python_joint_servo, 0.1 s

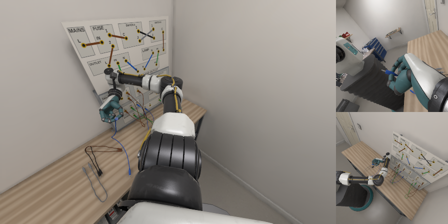R joints 4 82 85 154 -106 -16, 268 -393 382, -71 59 -38, 64 76 0, 0, tips 18 36 106, 19 56 108, 7 45 62, -10 43 56, -22 42 51. Torso joints 462. Base. Head -83 43. Camera 1 -89 750, 9 -73 -68, -99 -13 0
arm.servo_j([0.071, 1.434, 1.475, 2.685, -1.858, -0.272])
arm.gripper.move(0.000)
arm.move_thumb(0.018, 0.036, 0.106)
arm.move_index(0.019, 0.056, 0.108)
arm.move_middle(0.007, 0.045, 0.062)
arm.move_ring(-0.010, 0.043, 0.056)
arm.move_little(-0.022, 0.042, 0.051)
torso.move(0.462)
base.move(0.000, 0.000, 0.000)
head.move(-1.442, 0.745)

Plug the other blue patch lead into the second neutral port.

arm.servo_j([0.072, 1.433, 1.475, 2.684, -1.858, -0.271])
arm.move_thumb(0.019, 0.044, 0.102)
arm.move_index(0.021, 0.047, 0.103)
arm.move_middle(0.007, 0.045, 0.061)
arm.move_little(-0.022, 0.042, 0.050)
